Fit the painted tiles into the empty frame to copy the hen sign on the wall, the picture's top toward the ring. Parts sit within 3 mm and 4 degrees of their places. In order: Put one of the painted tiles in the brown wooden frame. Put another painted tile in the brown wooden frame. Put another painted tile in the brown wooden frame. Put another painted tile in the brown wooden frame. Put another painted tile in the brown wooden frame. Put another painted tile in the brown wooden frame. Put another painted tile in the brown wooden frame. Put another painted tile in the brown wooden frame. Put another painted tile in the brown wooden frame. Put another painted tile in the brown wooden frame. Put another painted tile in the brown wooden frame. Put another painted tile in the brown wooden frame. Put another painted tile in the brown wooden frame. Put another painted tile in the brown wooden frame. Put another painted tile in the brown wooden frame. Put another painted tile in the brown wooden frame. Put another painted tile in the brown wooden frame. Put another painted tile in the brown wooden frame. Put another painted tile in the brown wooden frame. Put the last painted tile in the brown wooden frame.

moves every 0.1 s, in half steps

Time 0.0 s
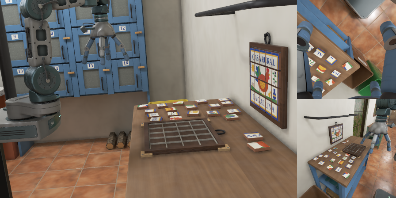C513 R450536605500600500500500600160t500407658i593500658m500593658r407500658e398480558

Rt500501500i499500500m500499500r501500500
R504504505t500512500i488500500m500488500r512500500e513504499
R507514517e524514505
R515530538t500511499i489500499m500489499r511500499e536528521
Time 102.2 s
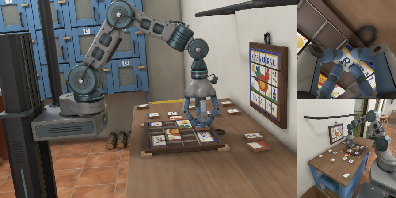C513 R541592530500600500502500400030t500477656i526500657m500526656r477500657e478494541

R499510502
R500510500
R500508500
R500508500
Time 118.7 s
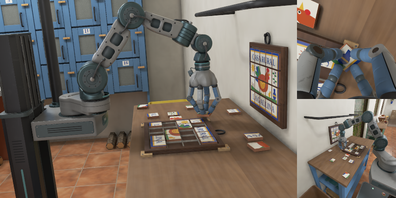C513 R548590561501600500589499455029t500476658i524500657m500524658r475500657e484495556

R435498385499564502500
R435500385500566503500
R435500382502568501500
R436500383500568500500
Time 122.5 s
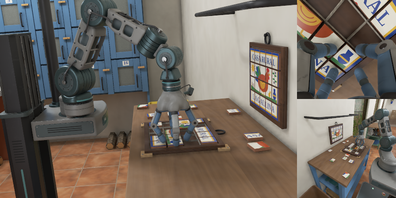C513 R515595502500600500501500400057t500462657i537500657m500538658r462500657e460490528

R515486523500496500500i505500500
R529484543500492500500t500499500i501500500
R547482565499488502500
R561484583499484502500
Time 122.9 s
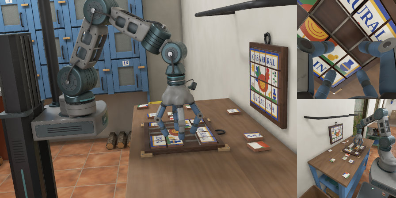C513 R519592508500600500506500400070t500455657i545500657m500544657r455500657e463489532

R571490597500480500500
R576496604500478500500
R576498606500472500500
R578500608500468500500
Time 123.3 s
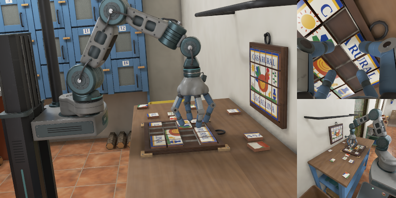C513 R536590532500600500524500403070t500455657i545500657m500545657r455500657e474491542

R576500606501466498500
R576500606501464498500
R576500606501464498500e560530550
R576500606500466500500e562536554
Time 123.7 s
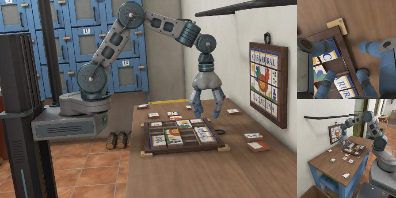C513 R553590555500600500548500412070t500455657i545500657m500545657r455500657e487496553

R576502606500470500500
R578506605501474498500
R572514598500478497500
R564520590500482497500
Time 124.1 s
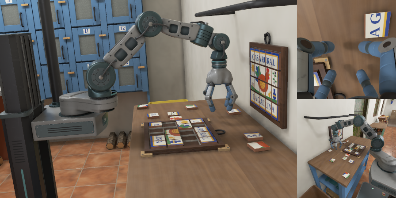C513 R569591577499600500565500424070t500455657i545500657m500545657r455500657e501504566

R551526573501488498500
R539528552500492500500
R523524526
R509518511500498497500
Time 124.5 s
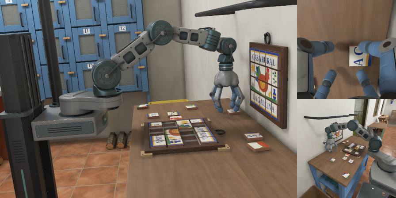C513 R578597589499600500570501428070t500455657i545500657m500545657r455500657e510513575

R503508502
R500502500
hold
hold
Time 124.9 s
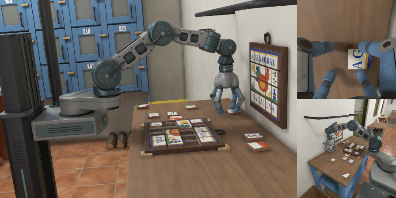C513 R578598589500600500570500429070t500455657i545500657m500545657r455500657e510513575

hold
hold
Rt500512500i488500500m500488500r511500500
R498500499
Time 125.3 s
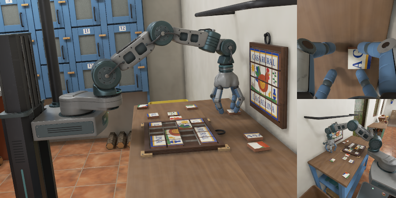C513 R578598589500600500570500429059t500462658i539500658m500539658r460500657e510513575

R496500499t500510500i489500500m500489500r511500500
Rt500500499i495500498m500495498r502500499
R494502501t500501498i491500496m500491496r504500498
R490502500t500503498i487500495m500487495r507500497
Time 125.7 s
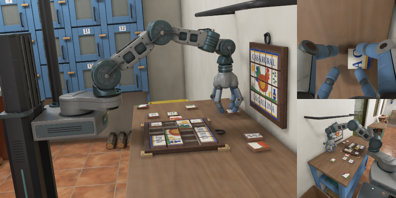C513 R577598589501600500570499429053t500467656i539500658m500539658r467500656e509512575

R486502500
R483500500
R481500499
R481500499
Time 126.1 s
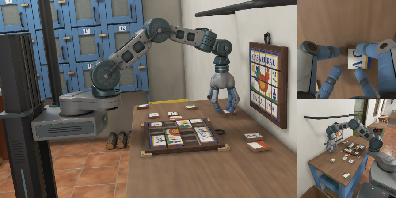C513 R574598589501600500570499429050t500470655i539500658m500539658r473500654e507509574

R486500500
R492500501
R494500501
hold
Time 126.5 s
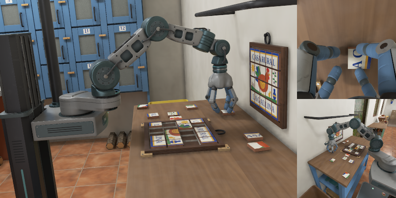C513 R572598589501600500570499429050t500470655i539500658m500539658r473500654e505508574

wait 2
Rr499500500
R500498500t500497500i490500497m500491497r496500501
R500496500t500492501i497500499m500497499r490500502
R500494500t500490502i502500500m500502500r487500503
R502492501500502500500t500492502i503500500m500503500
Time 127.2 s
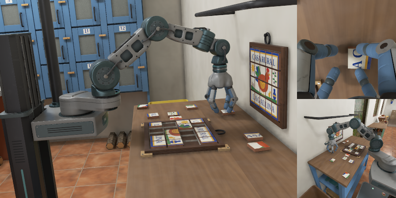C513 R572597589500600500570500429056t500465656i539500658m500539658r467500656e505508574

R503492500500506500500
R506492499500518500500
R510492500500532500500e506508499
R519494501500552500500r499500500
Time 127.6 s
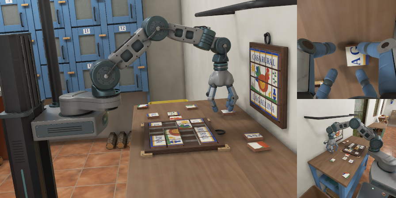C513 R573595589500600500560500420064t500459658i542500658m500542658r459500657e506508574

R523498499500566500500
R522502501500570500500
R522502501500564500500
R517506500500550500500m500499500
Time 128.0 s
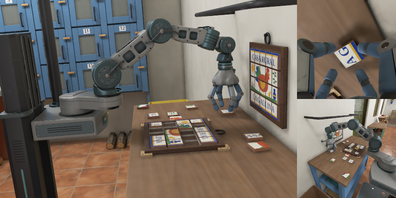C513 R578595589500600500515500401064t500459658i542500658m500542658r459500657e510511576

R512514501500534500500
R504514501501518498500
R503510500
hold
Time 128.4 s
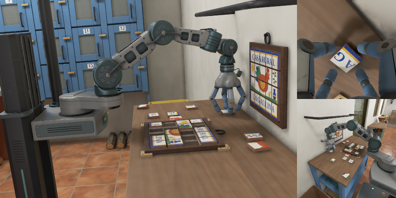C513 R579598589500600500499500400064t500459658i542500658m500541658r459500657e511512576

R500502500500500500500
hold
hold
Rt500506500i494500500m500494500r506500500
Rt500512500i487500500m500488500r512500500
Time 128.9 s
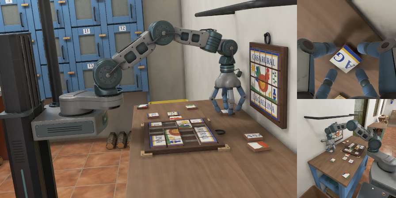C513 R579598589500600500499500400061t500460658i541500658m500540658r460500657e511512576

Rt500512500m500488500r512500500
Rt500513500i487500500m500487500r512500500
Rt500506500r509500500
Rt500503498i495500497m500494497r505500497
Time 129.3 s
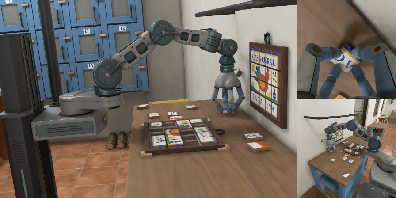C513 R579598589500600500499500400034t500474658i526500658m500527658r473500658e511512576

Rt500507497i490500496m500489496r511500496
R500502500t500508497i490500496m500489496r510500496
R500498500i489500496m500489496r512500496
R500494500t500509497i488500495m500488495r513500495
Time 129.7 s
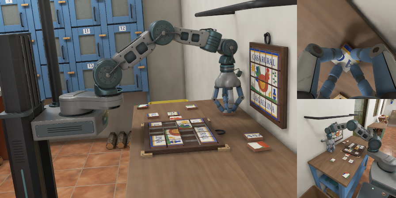C513 R579598589500600500499500400030t500475657i524500657m500524657r475500657e511512576

R500488500m500487495
R498482499500498500500
R496476499500494500500
R486474492500480500500m500487494
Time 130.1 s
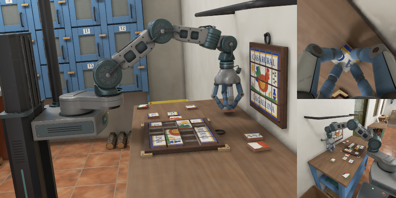C513 R578594589500600500503500400030t500475657i524500657m500524657r475500657e510511576

R474474484500464500500
R459480475500446500500t500510496i487500495m500486494r514500494
R446488469500428500500t500511495i485500493m500484493r516500493e455470463
R433494459500416500500t500512495i483500493m500483492r518500492
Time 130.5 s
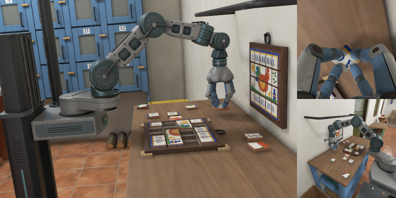C513 R569590583501600500546500411030t500475657i524500657m500524657r475500657e503504571

R422496451499410502500t500513494i482500491m500482491r519500491
R414498451499408502500
R413500450500408503500
R412498447500408503500
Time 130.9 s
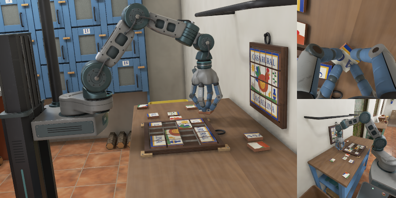C513 R551590573500600500591500460030t500475657i523500657m500524657r475500657e488496561

R412498447500406503500
R413500450499406502500
R413500450499408502500
R414498448500408503500
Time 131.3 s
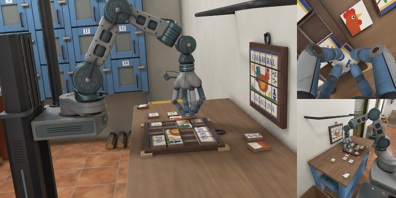C513 R532590562501600500596499527030t500476657i523500657m500524657r475500657e472489553

R414498448500406503500
R413500450499406502500
R413500450500408500500
R419502452500408503500
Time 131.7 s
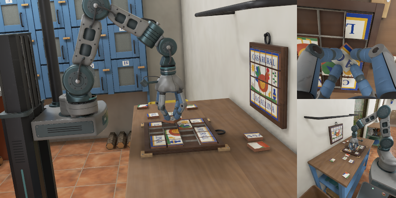C513 R513590551501600500557499582030t500476657i523500657m500524657r475500657e455484546

R428504456499410502500
R441504465499422502500
R453504473499436502500
R467504481499456502500
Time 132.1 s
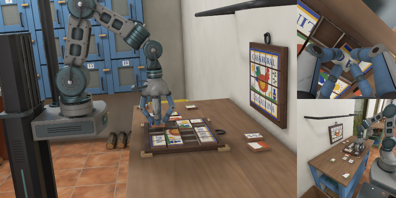C513 R501591544500600500506500600030t500476657i523500657m500524657r475500657e444483543

R481502489500474500500
R492502494500488500500
Rt500511495i485500493m500484493r516500493
Rt500509496i488500494m500487494r513500494
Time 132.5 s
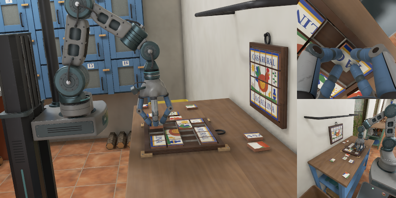C513 R500591543500600500498500600030t500476657i524500657m500524657r475500657e442482542

hold
hold
R499504502
R499508502
R497510500
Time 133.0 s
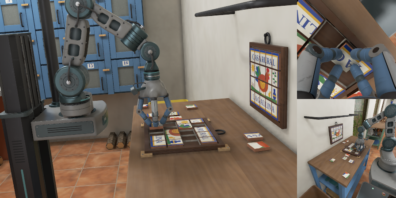C513 R500592543500600500498500600030t500476657i524500657m500524657r475500657e443482542

R498510499e502508497
R500510500
R500510500
R502510501
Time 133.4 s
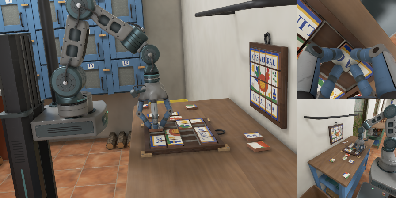C513 R499595543500600500498500600030t500476657i524500657m500524657r475500657e444484542

R500510500
hold
hold
R500500500t500511496i486500494m500485494r515500494
hold
Rm500485493
Rr515500493
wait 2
R500500500t500509496i488500495m500487494r513500494
R500498500t500502498i496500498m500496497r505500497
Rt500495500i506500500m500505500r496500500
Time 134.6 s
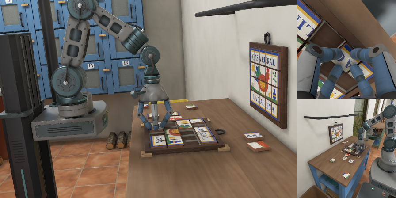C513 R499596543500600500498500600030t500475657i524500657m500524657r475500657e444484542

R500496500t500492500i509500500m500508500r493500500
R500494503t500492501i510500501m500509501r492500501
R500490510i505500500m500505500
R498486530500498500500t500499500i502500500m500502500r498500500
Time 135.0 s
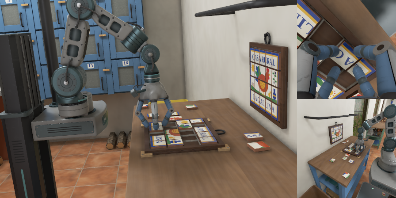C513 R499594544500600500498500600046t500467658i533500657m500532657r468500658e443483542

R496482554
R497482584500496500500
R496486608502496501500
R495492624502494501500
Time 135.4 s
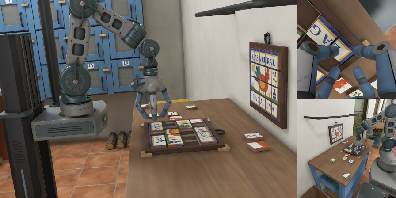C513 R499590564500600500496500600046t500468657i533500657m500532657r468500657e443482546

R493500630500494500500
R494512629500494500500
R495522620502496501500
R496526595502496501500
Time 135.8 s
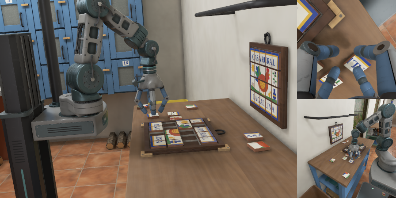C513 R497594590500600499492501600046t500468657i533500657m500532657r468500657e451483555

R496526568
R498522538
R498518516
hold
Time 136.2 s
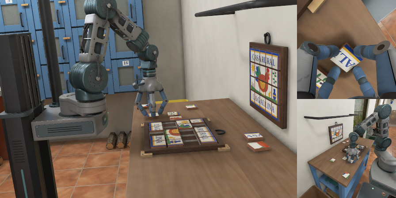C513 R497598597500600500491500600046t500468657i533500657m500532657r468500657e457484562

R500502500
hold
hold
R500500500t500512500i489500500m500488500r512500500
hold
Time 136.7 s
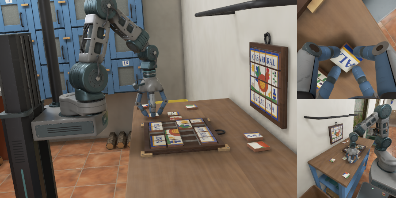C513 R497598597500600500491500600035t500473658i528500657m500528658r472500658e457484562

Rt500502500i495500500m500496500r504500500
Rt500505497i492500497m500492496r509500496
Rt500507496i490500495m500489495r510500495
Rt500508497i489500495m500488495r511500495
Rt500509497i488500495m500487495r513500495
R500500500t500510496i487500494m500486494r514500494
R500498500i485500493m500485493r515500493
R500492500t500512495i484500493m500484492r516500492
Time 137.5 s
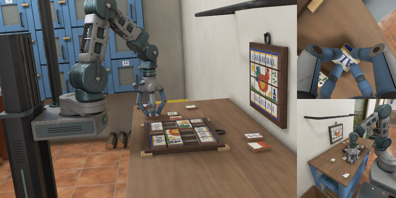C513 R497598597500600500491500600030t500475657i525500657m500524657r476500657e457484562

R500484493i483500492m500482492r517500492
R501478481t500513494i482500491m500481491r518500491
R502476460
R502476432500502500500
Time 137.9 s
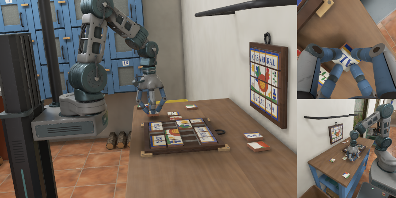C513 R497593593500600500491500600030t500475657i525500657m500524657r476500657e453483558

R504478405
R507484384500504500500
R506492371499504502500
R507496367499504502500
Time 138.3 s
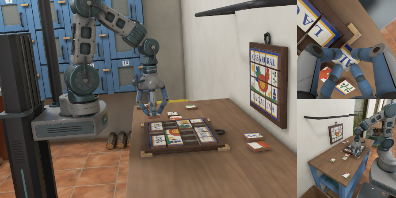C513 R498590570500600501494499600030t500475657i525500657m500524657r476500657e445482548

R507500367500506500500
R507504367498506499500
R504506377e495512469
R506504396498502499500
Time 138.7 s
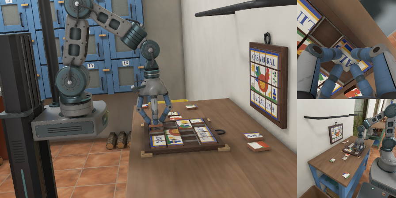C513 R500591542500600501497499600030t500475657i525500657m500524657r476500657e442483541

R503504421498502499500
R504504449
R503502472
hold
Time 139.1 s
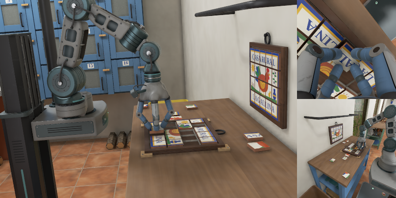C513 R500591529500600501497499600030t500475657i525500657m500524657r476500657e442484538

hold
hold
hold
hold
R500504500500502500500
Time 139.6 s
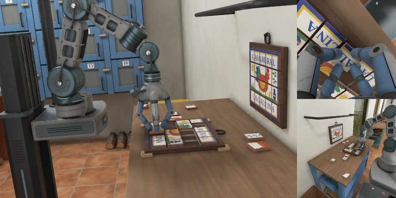C513 R500591529500600500498500600030t500475657i525500657m500524657r476500657e442484538

R500508500
R500510500
R502510501
R502510501
